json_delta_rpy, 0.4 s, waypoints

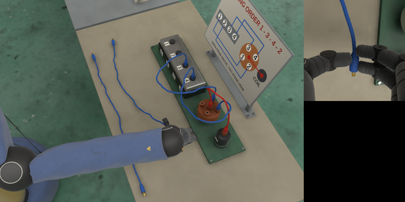R -60 -1005 78, 35 -17 -92, 35 -89 29, 6, tips 0 -16 157, 15 11 160, -15 16 160. Base. Camera -581 -920 1251, 52 2 -85, 3 -100 -1

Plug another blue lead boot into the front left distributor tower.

{"arm": {"position": {"x": 29.9, "y": -15.6, "z": 44.3}, "rotation": {"roll": -2.0, "pitch": -20.7, "yaw": -16.3}, "grip": 0.00, "thumb": {"thumb_x": 0.0, "thumb_y": 15.8, "thumb_z": -9.1}, "index": {"index_x": 0.0, "index_y": -15.0, "index_z": -9.0}, "middle": {"middle_x": 0.0, "middle_y": -14.0, "middle_z": -7.1}}, "base": {"forward": -0.1, "left": 0.0, "turn_left": 0.0}}
